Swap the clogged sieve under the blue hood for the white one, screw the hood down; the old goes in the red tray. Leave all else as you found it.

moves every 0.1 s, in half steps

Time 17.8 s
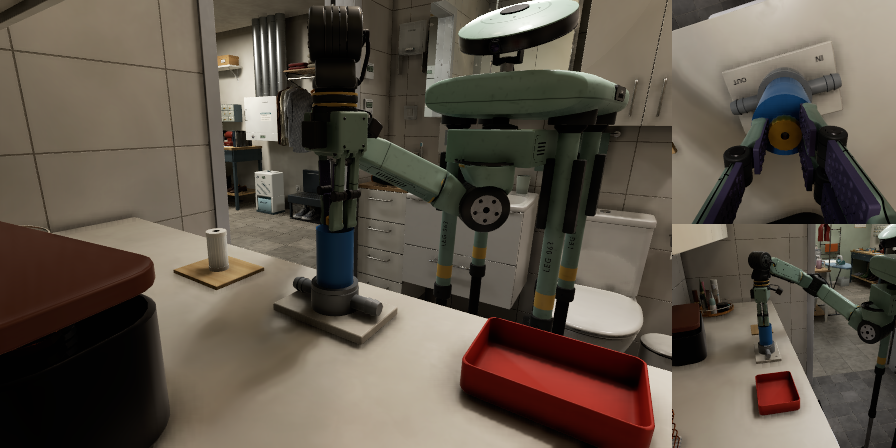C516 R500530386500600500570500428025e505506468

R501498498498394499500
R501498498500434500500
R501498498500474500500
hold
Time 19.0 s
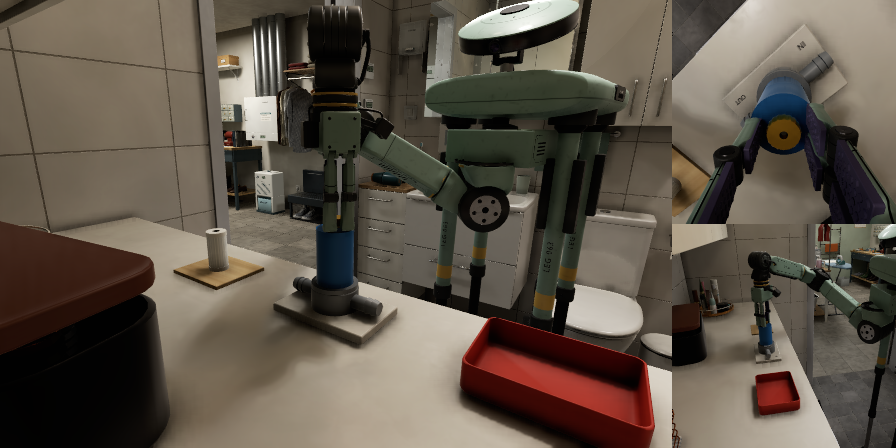C516 R500530386500600501513501401036e509499470

R500498500498614499500e506490505
R500502500500614500500e499504502
R500500500500612500500e498502499
R500500500500614500500e497502501
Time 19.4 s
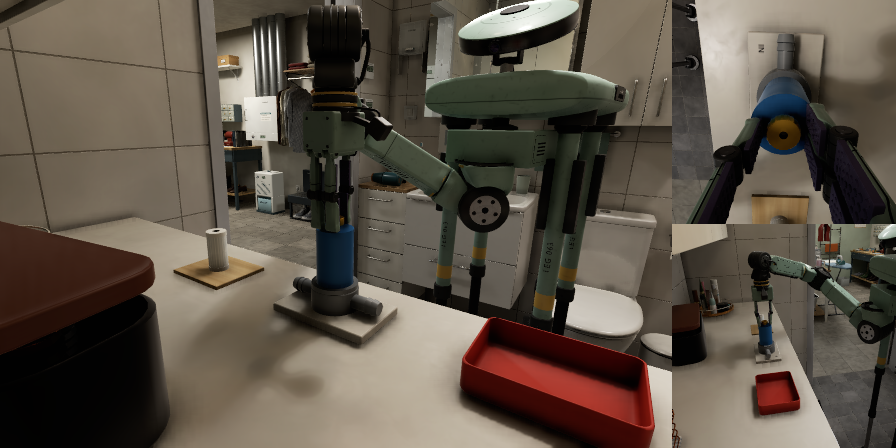C516 R500530385500600500435500424036e509498470

R499500502500614500500e503496504
R500500500500612500500e502498501
R500500500500612500500e498502499
R500500500500614500500e500500500
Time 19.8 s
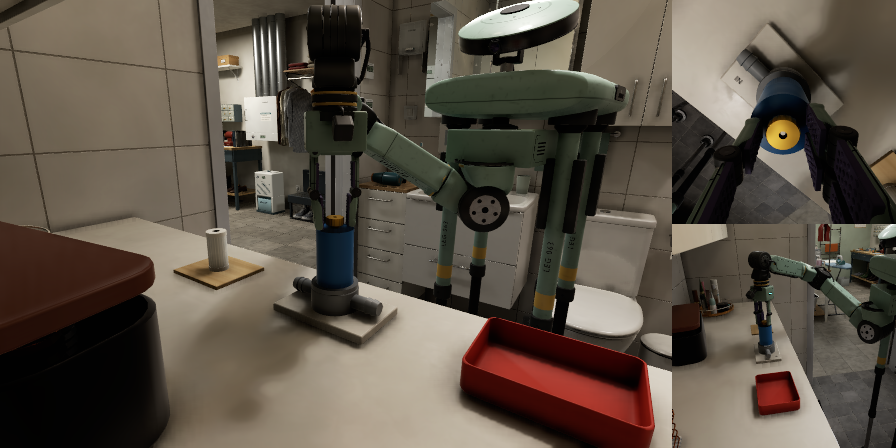C516 R500530386500600500400500496036e509498471

R500500500500614500500e498504499
R500500500500612500500e498502499
R500500500500612500500e498502499
R500500500500612500500e502496501
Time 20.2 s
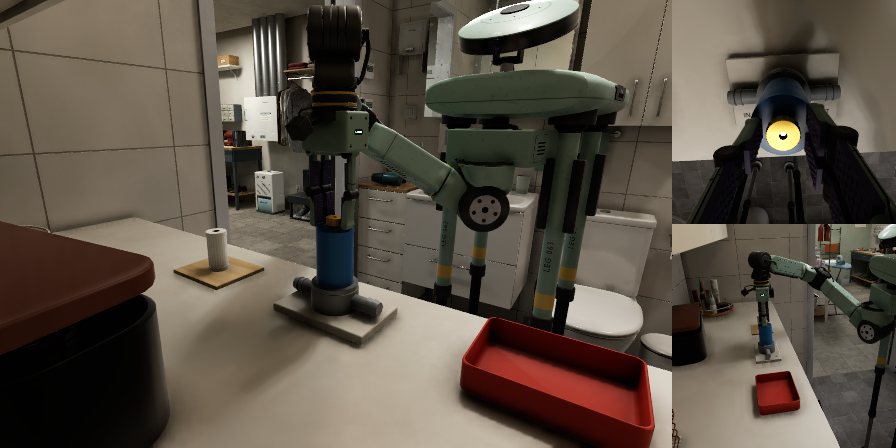C516 R500530386500600500430500571036e509498471

R500500500500616500500e502498501
R500500500500616500500e498502499
R500500500500614500500e500500500
R500500500501612498500e497504496
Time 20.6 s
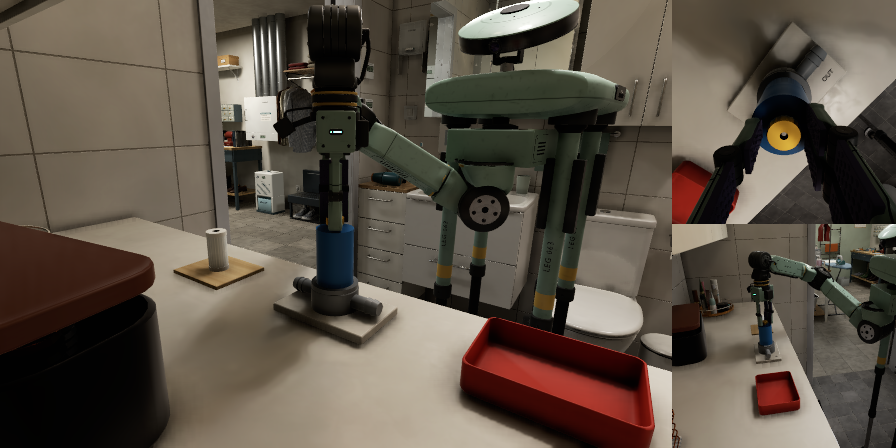C516 R500530386500600500506500600036e509498471

R500500500501614498500e503496499
R500500500500612500500e500498500
R500500500500614500484e505490503
R502500501500614500500
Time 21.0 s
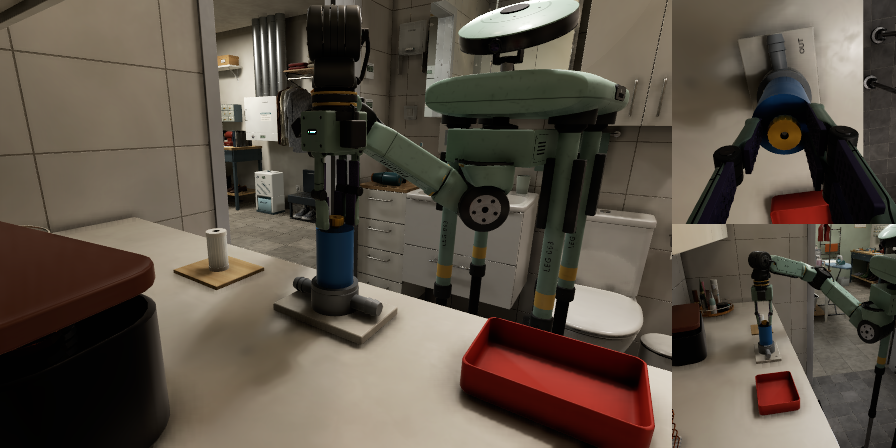C516 R500530386500600500578500562035e509497471

R500500500500596500500
R500498500500520500500
R500498500500438500500
R500498500500394500500e474542489
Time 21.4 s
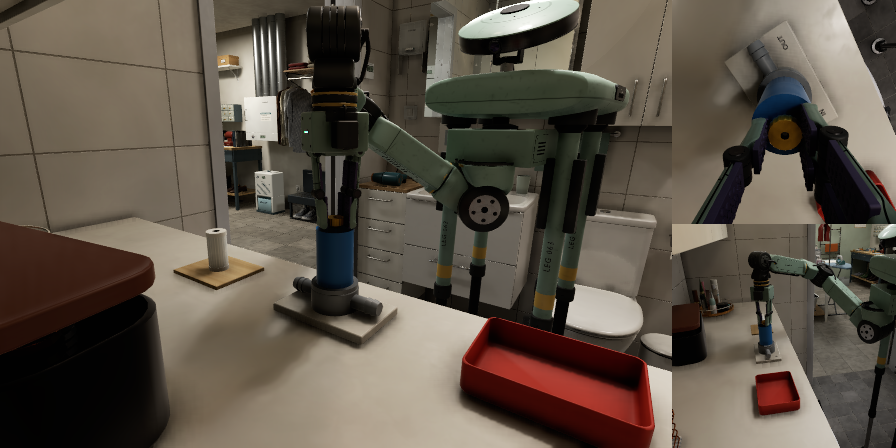C516 R500530386500600500588500547025e511495471

R500498500500386500494
R500498500500384500500
R500498500500386500500
R500498500500388500500
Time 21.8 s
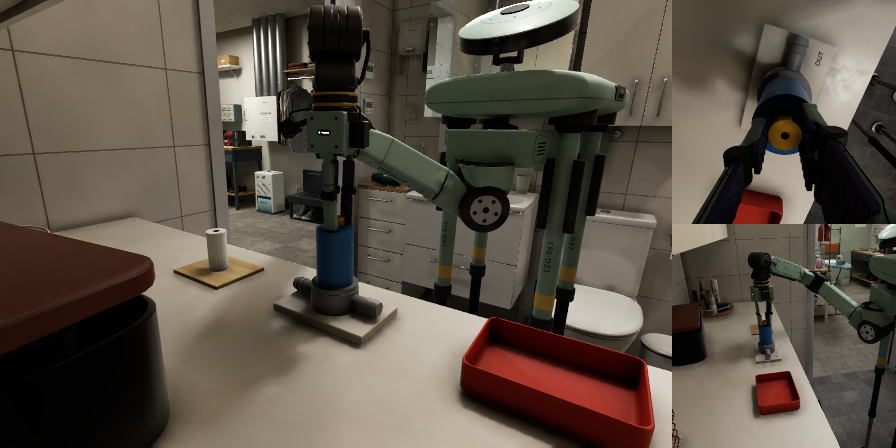C516 R500530385500600500524500597025e506503469

R499498502500388500500e488522492
R499498502500386500500e495512497
R499498502500386500500e500500500
R499498502500388500500e501500503
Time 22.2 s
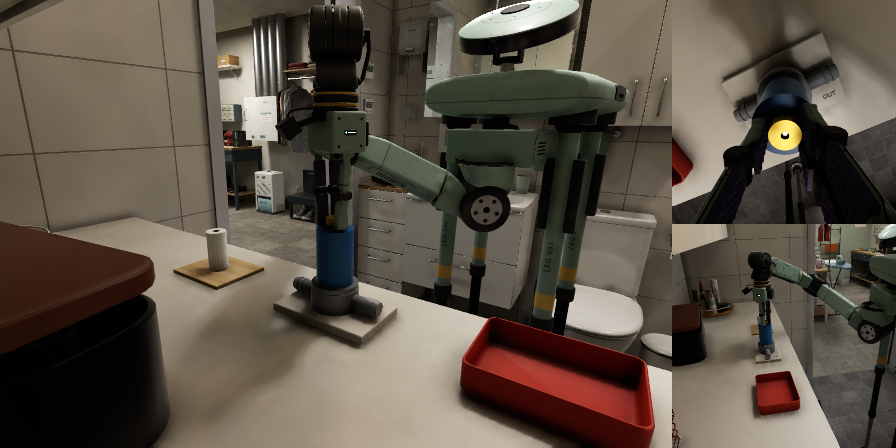C516 R500530385500600500444500583025e505506467

R499498502500388500500e502496501
R497498501500388500500e500500500
R497498501500386500500e502496501
R497498501498386499500e501498503
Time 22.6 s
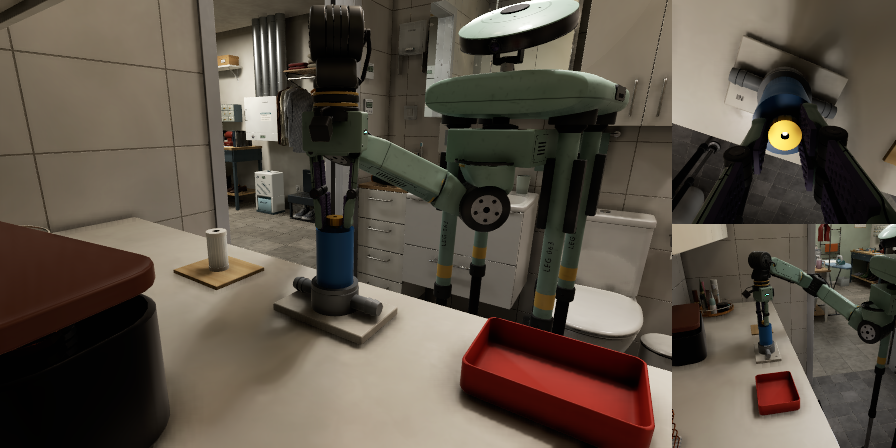C516 R501530386500600500401500516025e505506468

R497498501498384499500e501496503
R498498499500384500500e500500500
R498498499500386500500e503496499
R498498499500386500500e501500498
